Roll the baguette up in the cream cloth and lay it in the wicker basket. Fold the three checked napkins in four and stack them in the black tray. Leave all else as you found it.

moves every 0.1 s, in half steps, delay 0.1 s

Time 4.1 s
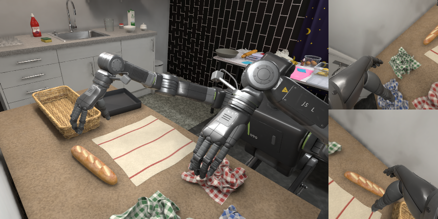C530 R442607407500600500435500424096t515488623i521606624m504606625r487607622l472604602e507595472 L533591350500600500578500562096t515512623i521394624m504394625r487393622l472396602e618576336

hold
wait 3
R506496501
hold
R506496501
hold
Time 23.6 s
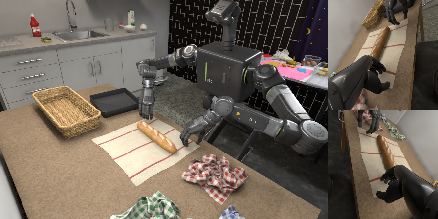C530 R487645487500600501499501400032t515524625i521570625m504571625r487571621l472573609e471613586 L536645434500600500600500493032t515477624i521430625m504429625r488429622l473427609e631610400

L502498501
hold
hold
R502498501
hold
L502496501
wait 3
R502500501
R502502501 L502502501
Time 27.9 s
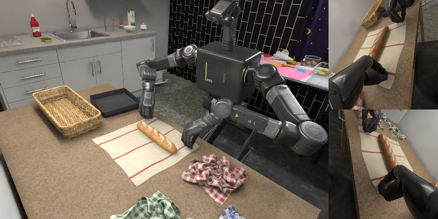C530 R487648486500600500499500400000t515538622i521544624m504546623r487547622l472549609e471615585 L535647434499600500600501492000t514455625i521446626m504443626r488453622l473451609e630611401

R501502498m500494498 Lt506465481i498523489m501510495
Lr500501500l500500501
Rt505527487m499493497 Lm500510495
Rt505527487 Lt506469483
Li497522490
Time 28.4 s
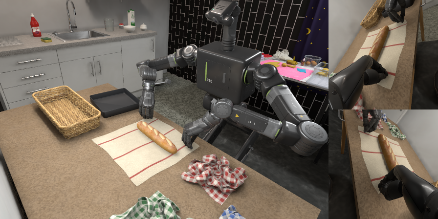C530 R487648486500600500499500400000t514540622i521545624m504544623r487547622l472549609e471615585 L535647434499600500600501492000t513449623i522447626m504446625r487453622l473451609e631611401

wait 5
R500504500t505525488i497484492
Rt504519492i498488494m501496498
Rt504515495i498490496m501497499
Rt503512496i498492496m500498499
Rt503510497i498493497
R502506501t502509497m500499500
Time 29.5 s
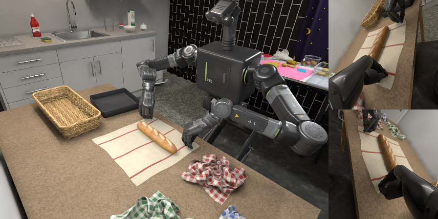C530 R487648486500600500499500400000t514540623i520546624m504543624r487547622l472549609e471615585 L535647434499600500600501492000t512448622i521447626m503445625r487453622l473451609e631611401

Rt502508497i500493497
Rt502507498
Ri500493498
Rt502507498i500494498m500500499
R502504501t502506498
Rm500499500
R502506501m500499500
hold
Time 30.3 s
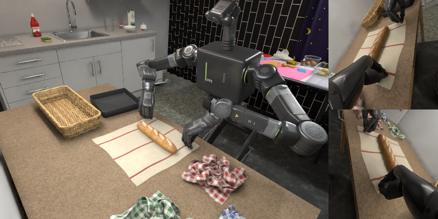C530 R486648486500600500499500400000t514539623i521547625m504544624r487547622l472549609e471615585 L535647434499600500600501492000t512448622i521448626m503445625r487453622l473451609e631611401

Ri499494498
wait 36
R502500501t502509497i499493497 L504500500
R502494501t503519492i498488494m500496498 L504494500
R502486501t505528486i497483491m501494496 L504486500
R502478501t506528486i497483491m501493496 L502478501
R502476501t506527486 L501476503i498521490
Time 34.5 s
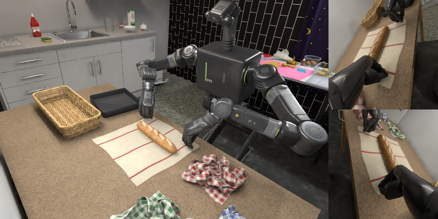C530 R487647486500600500499500400000t513541622i521545624m503544624r487547622l472549609e471615585 L535646434500600500600500492000t512448622i521448626m503445625r487453622l473451609e630611400

R502480501 L501480503
L500488500t503506502i500502499m501501500r500498500l500499500
Lt502510501i501501500r500496500l500496500
Ri498485492m499496495r500504500l500504500 Li501501500m500501500
Lt502496497i500506498m500502499
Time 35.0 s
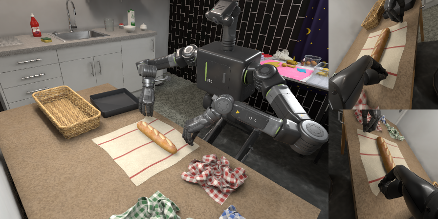C530 R487643486500600500499500400000t514543622i521547624m506545625r487547622l472549609e470613584 L535643434500600500600500492000t513453624i522447626m504445626r488452622l473450609e630609400

Lt501498499i500503499m500501500
Rt505517492i499488494m501496498
Rt503508496i500493496m501499499
R501498503t502500500i501497499m500501501
Rt501493501i502500500m499503501
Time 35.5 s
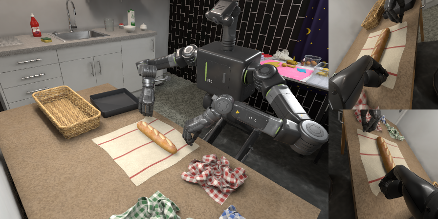C530 R487643486500600500499500400000t513544621i521549625m504548624r487551622l472553609e470613584 L535643434500600500600500492000t513455623i523449626m503446626r487450622l473447609e630609400

hold
R502500501 Lt501499499m500502499
Rt501503499i500498500m500499500
Rt503517493i499491496m501495497
Rt500492502i500512501m500512500r500511500l500510500 L501498503t501501500i500499500m500499500r500497500l499498500
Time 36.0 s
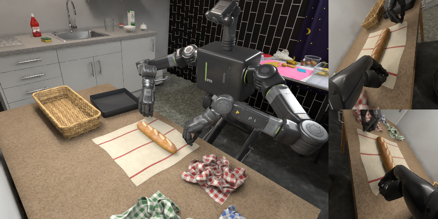C530 R486644486500600500499500400000t514540621i522549625m503550625r487551622l472553609e471613585 L535643434500600500600500492000t513455622i523450626m503447625r487450622l473447609e630610400

R500498500t500483503i500518502m500514501r500517501l500515500 L500498504t501512501i501489502m500492500r500492500l499493501
R499498497t500477503i501522501m501518501r500519500l500517500 Lt501524502i500479502m500479502r500481501l499481501
R498496495i499516500m501514501l500510500 Lt501525501i501477500m501484500r500480500l500479500
R498498495m500510500r500507499l501508500 Li499483499m501487499r500487499l501487499
R497498496t500498500m500505500 Li498492499m500494499r500491499l501492499
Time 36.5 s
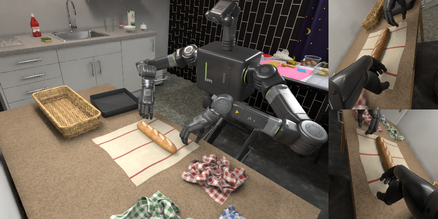C530 R486643485500600500499500400036t514521624i523572626m504570625r487572622l472572610e470614584 L535643435500600500600500492036t514479624i523428627m504429626r487430622l472427610e629610400

R499498497t501500501i499500500 Li498498499m500496500
R499496497 Lt501500501
R499498497
hold
hold
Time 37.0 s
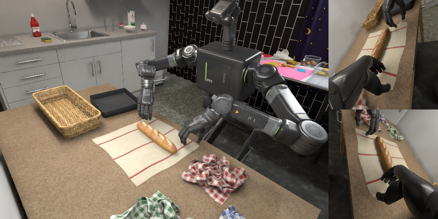C530 R485643484500600500499500400039t515520624i521573626m504573625r487574621l473575610e470614583 L535643434500600500600500492044t515483625i521424626m504424625r487423622l472422610e629610400

hold
R502500501 L502502501
R502506501 L502506501
R502510501 L502512501
R502512501 L501514503
R502510501 L502510501
L502504501
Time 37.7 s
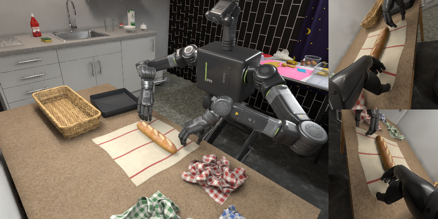C530 R485645484500600500499500400038t515520624i521573626m504573625r487574621l473575610e471615583 L535645434500600500600500492043t515482625i521424626m504424625r487423622l472422610e630611400

hold
hold
hold
L501500503
R501502503 L501502503
R501504503 L501504503
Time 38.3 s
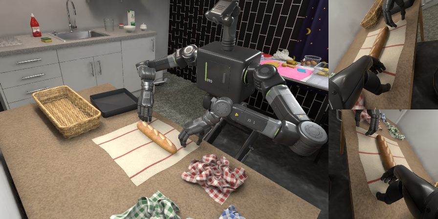C530 R485646484500600500499500400038t515520624i521573626m504573625r487574621l473575610e471615583 L535646435500600500600500492043t515482625i521424626m504424625r487423622l472422610e630611400

R501506503 L502506501
R502504501 L502506501
R502506501 L502506501
R502506501i500500499 L502506501
Rt500501500
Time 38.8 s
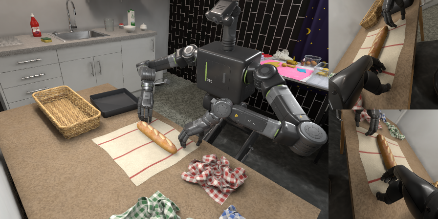C530 R485647484500600500499500400038t515520624i521573626m504573625r487574621l473575610e471615584 L535647435500600500600500492043t515482625i521424626m504424625r487423622l472422610e630612401

Lm500499500
Li499500500
Lt501501500
Lt501501499
Rt501501500
hold
Lt501500500
Ri500500501
L503504499500500500500
L503504499501500503500
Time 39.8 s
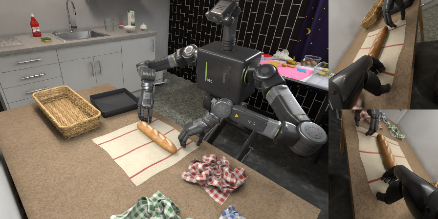C530 R485647484500600500499500400038t515520624i521573625m504573625r487574621l473575610e471615583 L535647435499600500600501492044t515483624i521424625m504424625r487423622l472422610e630612401

hold
L501506498t501500501i501500500
L500506500i501500500
hold
hold
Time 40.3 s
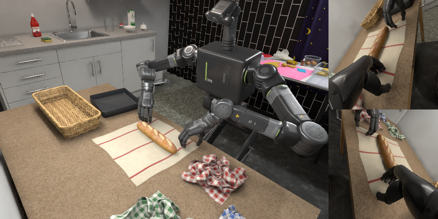C530 R485647484500600500499500400038t515520624i521573626m504573625r487574621l473575610e471615584 L535647435498600500600502492044t515483624i521424626m504423625r487423622l472422610e631612401

Rt501506500i500493500m500495500r500495500l500497500 L500506500t500495500i500505500m500505500r500505500l500503500
R501504498t500505500 L497506501
R500506496t500506500i500493499m500495500r500495500l500497500 L496504500i500506500m500505500r500505500l500503500
R501506494t500505500i500498499m500495500r500495500l500496500 L493504501t500499500i500506500m500505500r500505500l500504500
R500506496t500505500m500495500r500495500 L491504500t500499500i500506500m500505500r500505500l500504500
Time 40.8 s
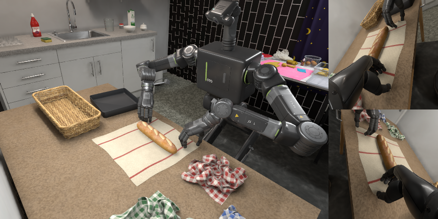C530 R485647483500600500499500400031t515523625i521569626m504568625r487568621l473572610e471616583 L535647435499600500600501492039t515483625i521430626m504429625r487429622l472425610e630612401

R499504493t500502500m500495500r500495500l500495500 L491504500i500506500m500505500r500505500l500504500
R499504493m500495500r500495500l500495500 L491504500t500497500i500506500m500505500r500505500l500505500
R500506491m500495500r500495500l500494500 L491504500t500497500i500506500m500505500r500505500l500505500
R500504491m500495500r500495500l500494500 L491504500i500506500m500505500r500505500l500505500
R500504491m500495500r500495500l500494500 Li500506500m500505500r500505500l500506500
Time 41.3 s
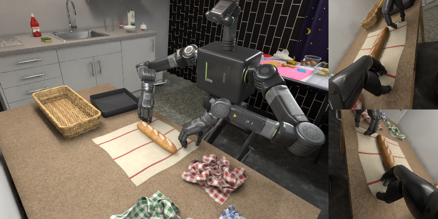C530 R486647482500600501499501400030t514520625i521569625m504560625r487560621l473564610e471616581 L533647435499600500600501492035t514488625i521439626m504437625r487437622l472433610e628612401

R497504492t501505499m500495500r500495500l500494500 L494504499i500507500m500505500r500505500l500506500
R497504492m500495500r500495500l500494499 L493504501i500507500m500505500r500505500l500506500
R499504493m500494500r500495500l500494499 L493506501i499508499m500505500r500505500l500506500
Rm500495500r500495500l500494500 L493506501i500508498m500505500r500505500l501506500
Rm500494500r500495500 L494506499m500506500r500505500l501507499
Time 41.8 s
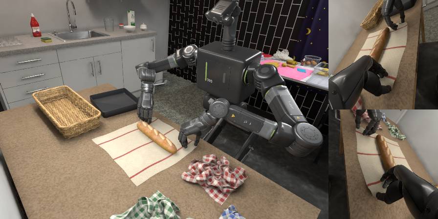C530 R485647481500600501499501400026t515520625i521569625m504552626r487552622l472554609e470617579 L531647435498600500600502492026t514488625i521448626m504445626r487445622l472442610e627613401

Rt501512498i500496499m500498498r500503500l500503500 L493504501m500506500r500505500l500506499
Rt502524494i500489498m501495497 Lm500506500r500506500l500506500
Rt503534488i499483495m501492495r500503500l500503500 L497504501t501483498i499502499m500502498
R500504500t503531487i499484495m501492496 L500506500t502470495i498510496m500505497
Ri500488496m500491496r500497500l500498500 Lt504459488i498516492m501508495
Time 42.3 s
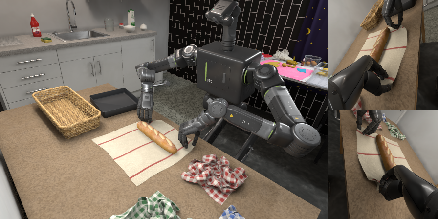C530 R485648480500600500499500400000t518546619i520557622m505547624r487554622l472555609e470617579 L530647435499600500600501492014t514483624i521454624m504452625r487453622l472451610e625613401

Rt501512494i500490497m500493498l500497500 Lt504464487i498515492m501509496
R502502501t501513494i500489496r500497500l500496500 Lt504474489m501508497
Ri499488496r500497500 Lt505476489m500505498
R502504501t502514493i499487495r500497500l501497500 Lt505475489
Lt505474489
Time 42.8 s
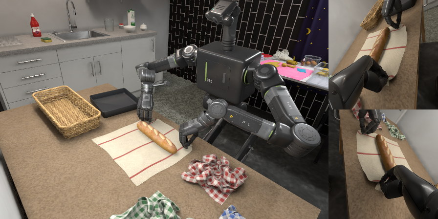C530 R485648480500600500499500400000t517550618i521557623m505540622r487549622l472551609e471617579 L530648435498600500600502492000t514463621i521457623m505458623r487453622l473451609e625614401

Rr501498500 Lt505475489
Rt502514493l500499500
R502504501r500499500
R502498501 L500494500
R502490501t502515492 L500486500
R503480499i499486495 L500478500
R503472499 L501472503
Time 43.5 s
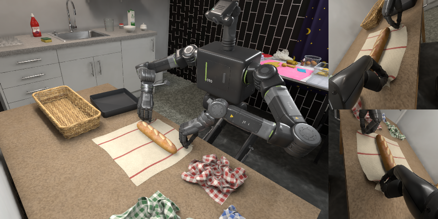C530 R485648481500600500499500400000t517552618i521558624m505540622r487547622l472549609e470617579 L530647435498600500600502492000t515462622i521455624m506457623r487453622l473451609e625613401

R502470501i500484494 L504470502
R501472503t498484507i501502501m499506503 L504472502
R501482503t498490507i501498501 L502482501
Ri500497501m499510503r500504500l500504500 Li498513493m499502497r500496500l500497500
R500498500t498499502i500495500 Ll500496500
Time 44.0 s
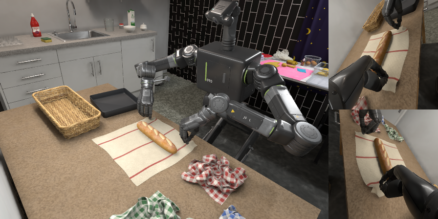C530 R485642481500600500499500400000t517545622i521559625m504543624r487547622l472549609e469615578 L530641435498600500600502492000t515462622i521455624m506457623r487453622l473451609e624611400

Ri500494500m500505501 L502498501
Rt499502499i500497499m500501500 Lt503486493i499509495m499501499
Rt500505498i499497498m500499499 Lt502494497i500505497m499499500
Rt500504499m500499500 Lt500503500i500500499m499497501
Lt500509502i499497501m499495502
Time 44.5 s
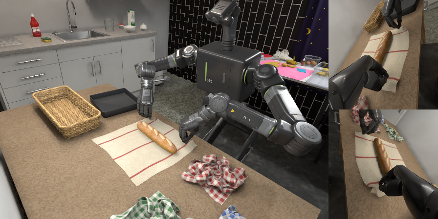C530 R485642480500600500499500400000t516544624i521554626m504550625r487551622l472553609e469615578 L530641435498600500600502492000t515460621i523453624m504454623r487449622l472448609e624611400

R502498501500502500500t500498500i500502500m500504501r500505501l499504501 L500498500500498500500t499512503i500493503m499491504r500495501l499495501
R504498500500506500500t499481502i501516502m499518503r499520502l497517503 L499498502500494500500t500522503i501477505m499478504r499480503l497480503
R505496498500512500500t499465501i500527501m499536501r499531501l499529501 L498498504500490500500t500530502i501464503m500462502r499462501l498468501
R508496497500518500500t500464500i500528500m501535499r501530499l500529498 L497496505500484500500t500528500i500467499m501464498r501469499l500470497
R508496497499522502500t500476498i500521498l503522496 L497496505500480500500i499476498
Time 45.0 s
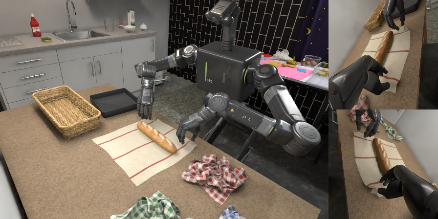C530 R486641480500600500495500400028t515526626i521570627m503569628r486570624l470571612e469615578 L530641435498600500600502496039t514484625i523432629m503429628r486428625l469427613e624611400

R511496497497524501500r501511498l502512497 L495496504500478500500t500507499i499484496m501490498r501489498l502488496
R511496497498526499500 L495498504500478500500i499493498r500493499
R511496497500526500500 L495498504500478500500t501500500i499494497m500499500
R509496496500526500500 L495496504500478500500i499498498
R510496494499526502500 L495496504498478499500
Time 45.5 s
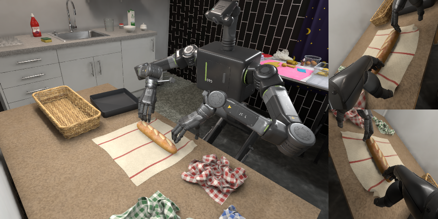C530 R488641479500600499475499403074t515503624i521591625m504591626r488591621l472592608e469617574 L528641436498600500599502513080t514501624i521407627m504405625r488405622l472405607e620613400

R509496496499526502500 L495496504498478499500
R511496497500524500500 L495496504500480500500
R510496498500522500500 L496496503500480500500
R511496497500522500500 L498496504500480500500
R509496496499522502500 L497498505500482500500
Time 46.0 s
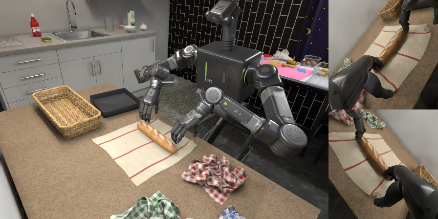C530 R490640478499600499455499411074t515502624i521591625m504591625r488592621l472592608e470620568 L527640437498600500595501531080t515501624i521406625m504405625r488405622l472405607e614615401

R508496497499520502500 L497498505500484500500
R505496498500516500500 L498498504498486499500
R505496498500512500500 L498498504498488499500
R505500498500508500500 L499500502
R504506500 L500506500
